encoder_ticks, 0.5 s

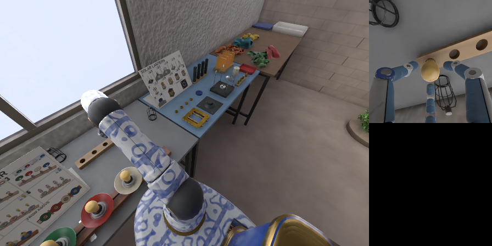R joints 0 59 -10 62 10 59 -49, 664 -62 904, 1 -1 -100, 79 62 0, 60, tips 0 -38 146, 33 19 147, -33 19 147. Torso joints 582. Base. Camera -11 90 1603, 40 -51 -76, -78 -62 0
2053,2718,1931,2750,2156,2724,1494,60,0,-38,146,33,19,147,-33,19,147,582,0,0,2048

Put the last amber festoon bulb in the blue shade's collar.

2054,2729,1933,2752,2157,2710,1493,54,0,-33,146,28,16,147,-28,16,147,582,0,0,2048
